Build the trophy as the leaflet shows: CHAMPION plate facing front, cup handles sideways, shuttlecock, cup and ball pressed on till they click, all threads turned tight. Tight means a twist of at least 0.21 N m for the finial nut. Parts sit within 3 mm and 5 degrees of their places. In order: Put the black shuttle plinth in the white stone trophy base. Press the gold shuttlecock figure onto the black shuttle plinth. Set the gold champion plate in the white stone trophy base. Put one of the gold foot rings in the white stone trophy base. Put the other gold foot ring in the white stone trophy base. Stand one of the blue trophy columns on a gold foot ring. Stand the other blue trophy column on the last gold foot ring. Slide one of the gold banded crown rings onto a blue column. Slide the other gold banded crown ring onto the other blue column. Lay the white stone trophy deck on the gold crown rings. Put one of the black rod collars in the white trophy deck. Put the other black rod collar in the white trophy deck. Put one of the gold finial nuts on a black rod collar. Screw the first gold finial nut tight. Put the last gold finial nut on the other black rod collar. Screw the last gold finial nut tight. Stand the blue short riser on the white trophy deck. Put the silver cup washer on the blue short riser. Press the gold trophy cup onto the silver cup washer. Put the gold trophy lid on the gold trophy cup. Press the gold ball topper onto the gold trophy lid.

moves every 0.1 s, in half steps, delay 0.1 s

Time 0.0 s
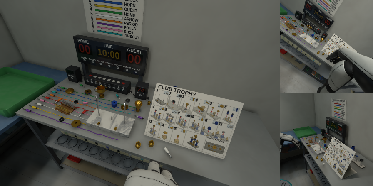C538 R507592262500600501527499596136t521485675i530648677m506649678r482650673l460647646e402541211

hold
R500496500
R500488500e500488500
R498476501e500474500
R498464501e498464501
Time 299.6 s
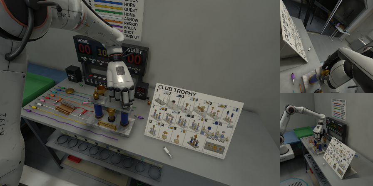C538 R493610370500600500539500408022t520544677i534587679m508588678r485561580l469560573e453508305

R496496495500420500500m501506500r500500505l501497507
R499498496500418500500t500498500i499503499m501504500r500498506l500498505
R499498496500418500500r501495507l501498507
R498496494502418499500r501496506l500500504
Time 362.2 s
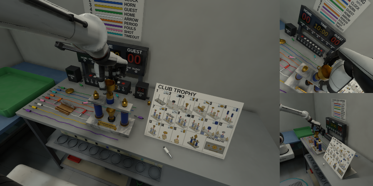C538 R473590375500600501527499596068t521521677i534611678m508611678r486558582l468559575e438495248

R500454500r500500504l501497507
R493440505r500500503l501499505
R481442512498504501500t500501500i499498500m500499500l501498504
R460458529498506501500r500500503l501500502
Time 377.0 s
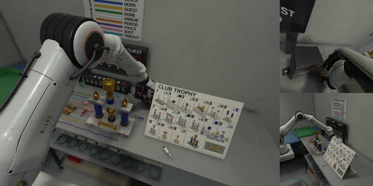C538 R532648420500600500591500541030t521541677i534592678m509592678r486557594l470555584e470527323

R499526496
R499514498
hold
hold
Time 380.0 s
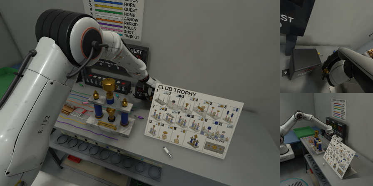C538 R532643420500600500591500541008t521553676i534582678m509582677r486560580l469560572e469525321

R496418495
R493408494
R491398493500502500500
R487394488
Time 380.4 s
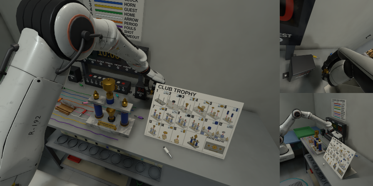C538 R532628420500600501591500541008t521553676i534582678m509582677r485561579l469560572e466518315

R481396484500500500500
R477394481
R471400477
R465400473497500499500
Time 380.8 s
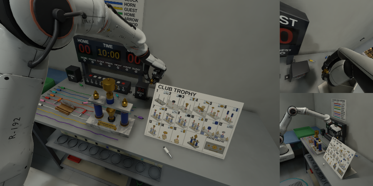C538 R528605417501600502591499541008t521553676i534582678m509582677r485561579l469560572e462510306

R459404467
R452408461500500500500
R445418455
R439426449
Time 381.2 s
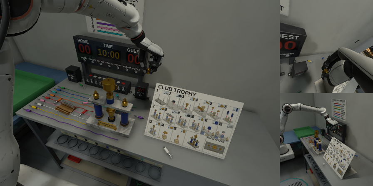C538 R519584410502600502591498541008t521553676i534582678m509582677r485561579l469560572e455502295

R433436447
R428444443498500501500
R422454439
R420462435498500501500
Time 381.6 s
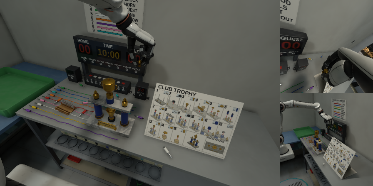C538 R505570399502600503591497541008t521553676i534582678m509582677r485561579l469560572e448497280

R419472433
R417480432498500501500
R422490439t503522492i497487495
R428498443
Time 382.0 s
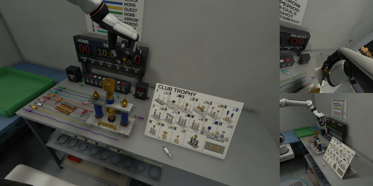C538 R489564387503600504591496540008t521553676i534582678m509582677r485561579l469560572e443494262

R443514454496500501500
R461530466
R478540483
R493538494
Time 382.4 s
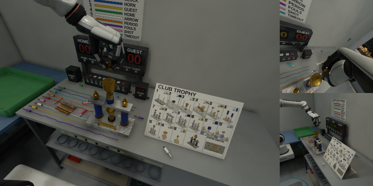C538 R474566375504600503591495540008t521553676i534582678m509582677r485561579l469560572e442495252

R500526500
hold
hold
hold
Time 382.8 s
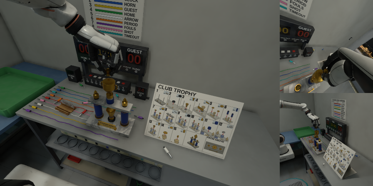C538 R473572374503600502591497540008t521553676i534582678m509582677r485561579l469560572e442495253

R501506497
R501516497
R501518497
R502514499
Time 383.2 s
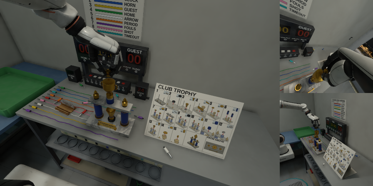C538 R473574374503600502591497540008t521553676i534582678m509582677r485561579l469560572e442495253

R502514499
R501514497502500499500
R501514497
R501514497
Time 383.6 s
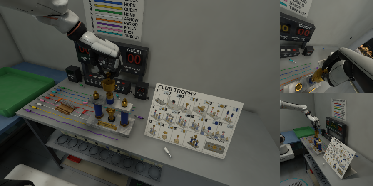C538 R473577374503600502591496540008t521553676i534582678m509582677r485561579l469560572e442495253

R500516500
R501516497
R501522497
R502526499
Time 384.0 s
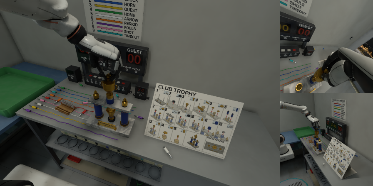C538 R473579374503600503591496540008t521553676i534581677m509581677r485561579l469560572e442494253

R501524497
R501524497t503524491i497489496
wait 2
R501512497
R501500497
